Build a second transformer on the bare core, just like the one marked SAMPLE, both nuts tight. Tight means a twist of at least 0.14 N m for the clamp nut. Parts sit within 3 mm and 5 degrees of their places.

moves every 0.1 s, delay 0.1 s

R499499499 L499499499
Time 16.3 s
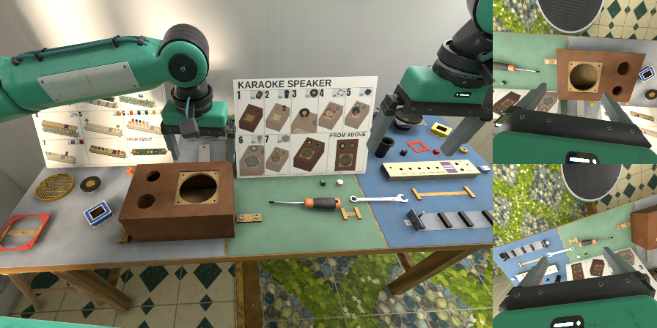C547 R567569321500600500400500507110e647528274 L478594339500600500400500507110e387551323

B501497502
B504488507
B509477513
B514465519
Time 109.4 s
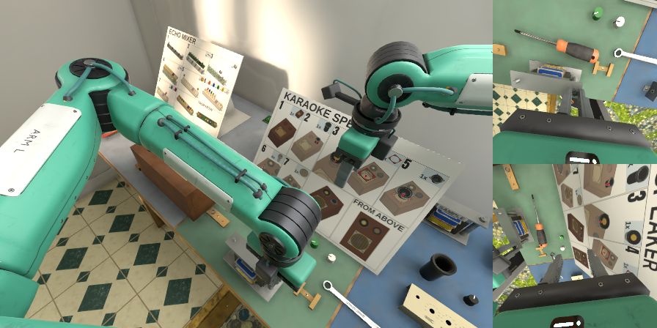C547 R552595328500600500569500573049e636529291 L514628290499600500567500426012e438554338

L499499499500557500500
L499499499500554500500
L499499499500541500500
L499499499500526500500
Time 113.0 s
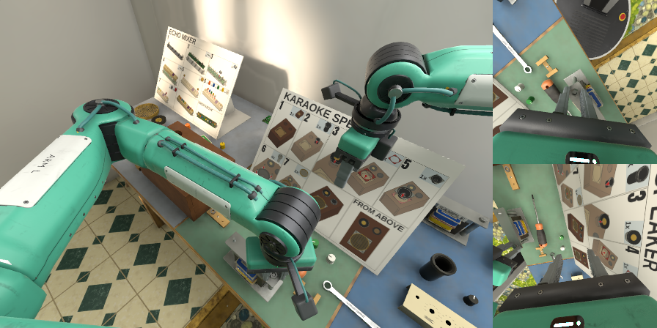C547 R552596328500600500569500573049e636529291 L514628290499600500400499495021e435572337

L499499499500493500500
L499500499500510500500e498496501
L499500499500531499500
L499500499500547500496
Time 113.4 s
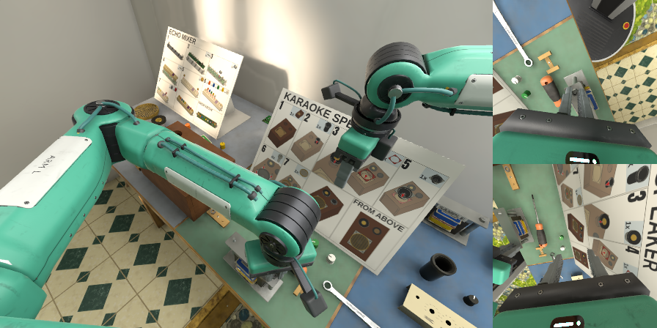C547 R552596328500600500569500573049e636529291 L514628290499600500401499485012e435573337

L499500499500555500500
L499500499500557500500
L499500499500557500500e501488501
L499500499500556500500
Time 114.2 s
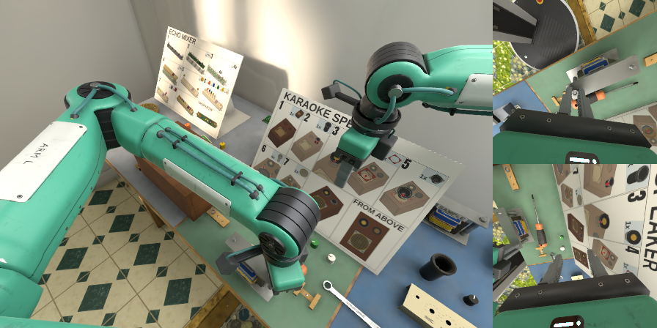C547 R552595328500600500569500573049e636529291 L515628290500600500491500600012e436564338

L498500499500557500500
L498500499500556500500
L498500500500556500500
L498500500500557500500
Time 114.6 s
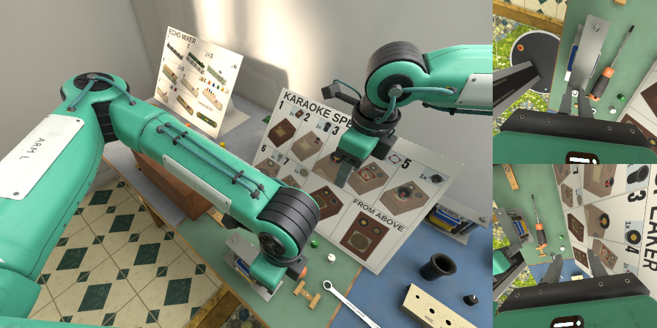C547 R552595328500600500569500573049e636529291 L514628290500600500567500574012e437561338

L499500500501557500500e502490500
L499500500501556500500
L499500500500556500500
L499500500500557500500
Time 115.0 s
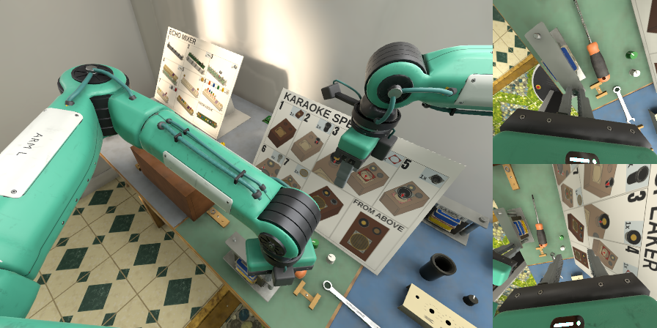C547 R552596328500600500569500573049e636529291 L515629290500600500600500500012e438557338

L499500500500557500500
L499499500500557500500
L499499500500557499500e500492499
L499499500500557499500
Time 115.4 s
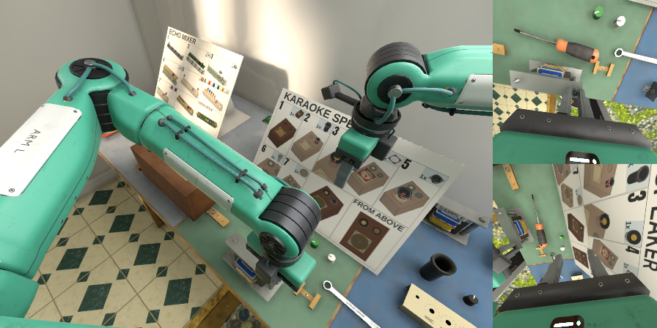C547 R552596328500600500569500573049e636529291 L514629290499600500567500426012e438555338

L499499500500557500500
L499499500500554500500
L499499499500541499500
L499499499500526499500
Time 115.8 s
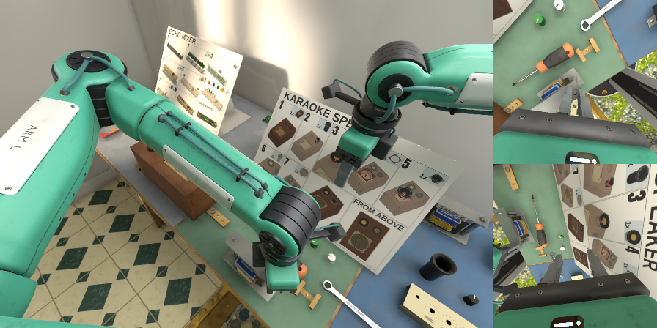C547 R552595328500600500569500573049e636529291 L514628290499600500494499400012e439551338

L499499499500513500500
hold
hold
L499499499500494500510
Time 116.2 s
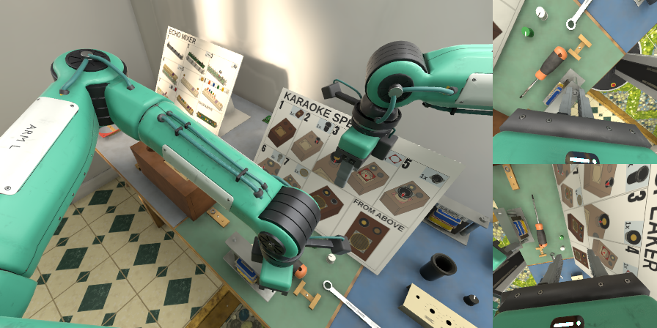C547 R552595328500600500569500573049e636529291 L514628290499600500478499403012e439551338

L499499499500485500509e499498500
L499500499501469500500
L500500499501453500500
L499500499500445500500
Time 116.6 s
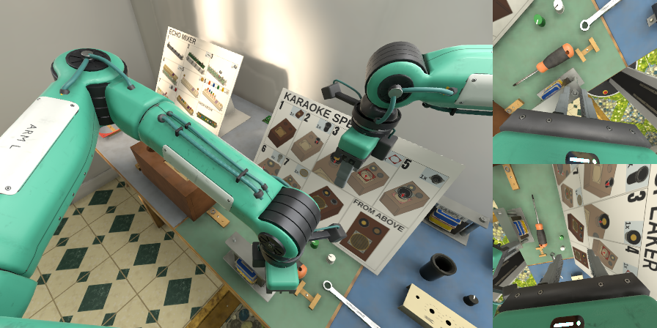C547 R552595328500600500569500573049e636529291 L514629290499600500510500400021e439551338

L499499500500443500500
L499499499500443500500
L499499499500443500500
L499500499501443500500
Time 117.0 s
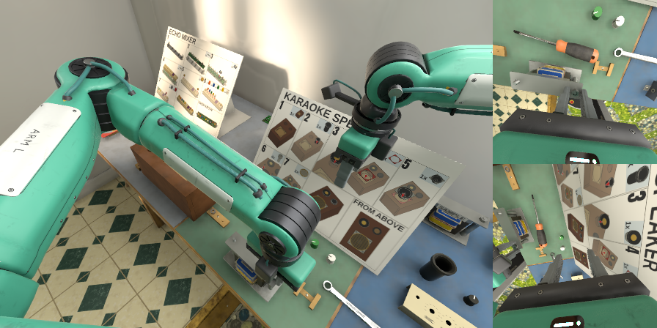C547 R552595328500600500569500573049e636529291 L514629290499600499580500440021e438554338

L499500499501443500500e499505500
L499499499500444500500
L499499499500443500500
L499499499500443500500
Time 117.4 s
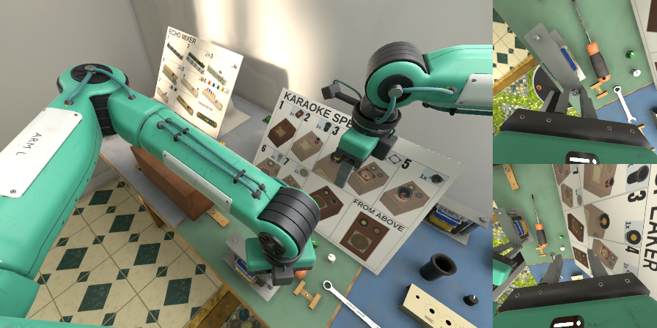C547 R552595328500600500569500573049e636529291 L514628290500600500598501519021e437557338

L499500499501443500500
L499500499500444500500
L499499499500443500500e497505500
L499499500500443500500
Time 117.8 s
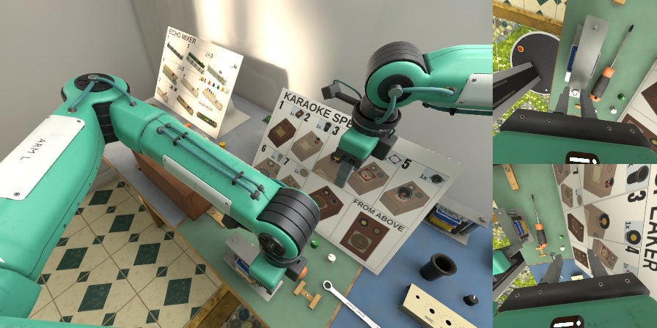C547 R552595328500600500569500573049e636529291 L514629290500600500552500585021e437561338

L500499499500443500500
L500500499500443500500
L499500499500443500500
L499499499500443500500
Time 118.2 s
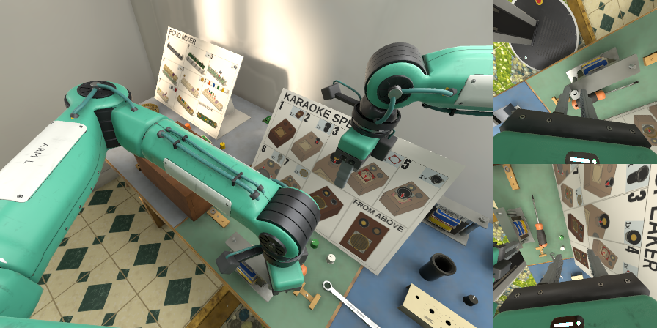C547 R552596328500600500569500573049e636529291 L515629290500600500482500598021e436564338

L499499499500444500500
L499499499501444500500e499509499
L499500499500443500500
L499499499500443500500
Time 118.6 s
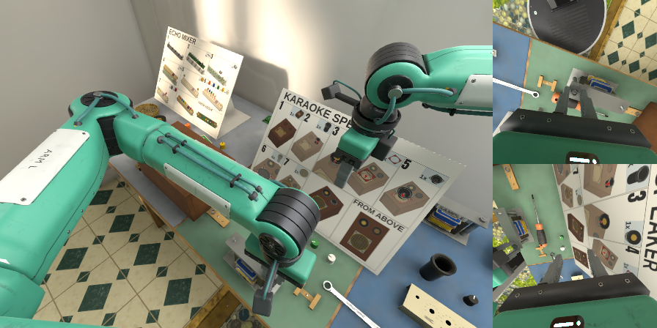C547 R552596328500600500569500573049e636529291 L514629290500600500415500553021e436569338

L499499499500446500500e497509499
L499500499500459500500
L500500499500475500487
L499500499501493500500
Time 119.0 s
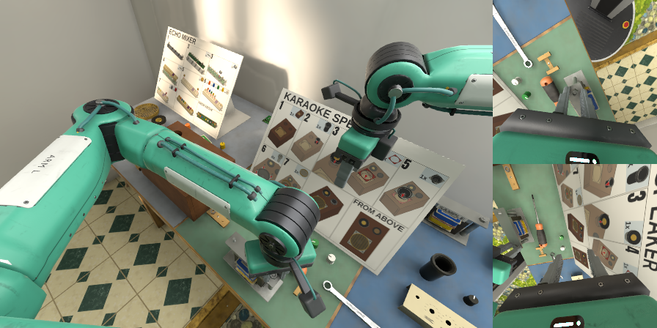C547 R552596328500600500569500573049e636529291 L514629290499600499403499478021e435573337

L499500499501510500500
L499500499500531500500
L499500499499547500500
L499500499500555500496
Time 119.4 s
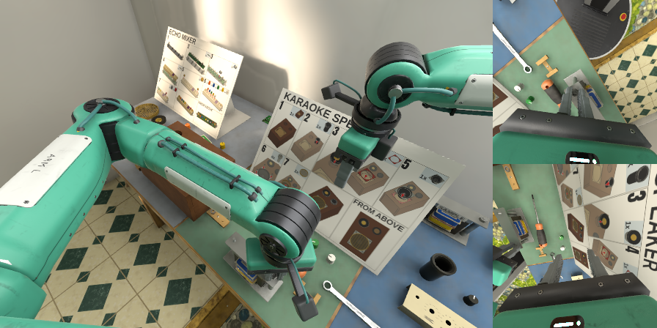C547 R552596328500600500569500573049e636529291 L514629290499600500400499503012e436572337

L499500499500557500500e500486502
L499500499500557500500
L499500499500556500500
L499500499500556500500
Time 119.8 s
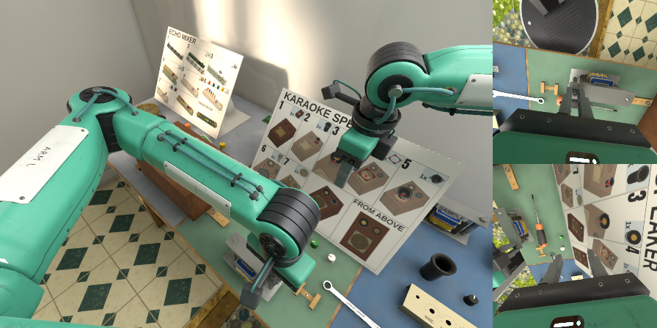C547 R552595328500600500569500573049e636529291 L515629290500600500435500576012e436567338

L499500499500557500500
L499500499500557500500
L499500499500557500500
L499499499500557500500
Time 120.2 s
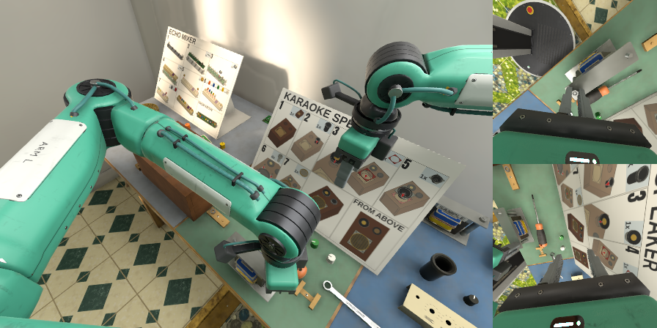C547 R552595328500600500569500573049e636529291 L515629290500600500512500599012e437563338

L499499499500557500500e499489501
L499499499500557500500
L499499499500557500500
L499499499500556500500
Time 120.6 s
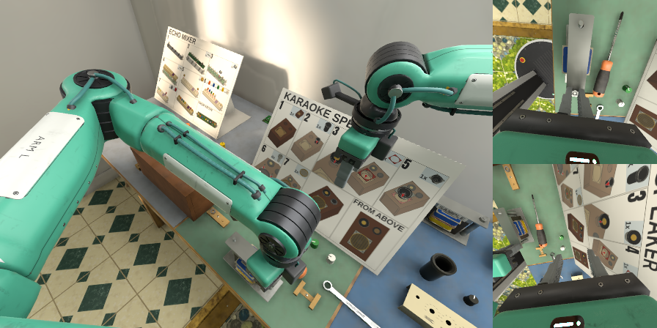C547 R552595328500600500569500573049e636529291 L515629290500600500582500558012e437559338

L499499499500556500500
L499499499500557500500e501489500
L499499499500557500500
L499499499500557499500
